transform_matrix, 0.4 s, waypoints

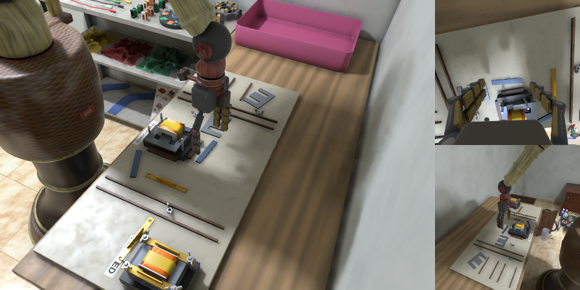R 623 14 82, 0 0 -100, -13 -99 0, 106. Base. Camera 875 -547 692, -26 64 -72, 91 41 4
matrix: 0.991 -0.133 0.002 0.623 -0.133 -0.991 0.000 0.014 0.002 0.000 -1.000 0.082; gripper: 0.106
base: 0.000 0.000 0.000

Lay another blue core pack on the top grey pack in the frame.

matrix: 0.995 -0.099 0.000 0.627 -0.099 -0.995 -0.001 0.016 0.001 0.001 -1.000 0.030
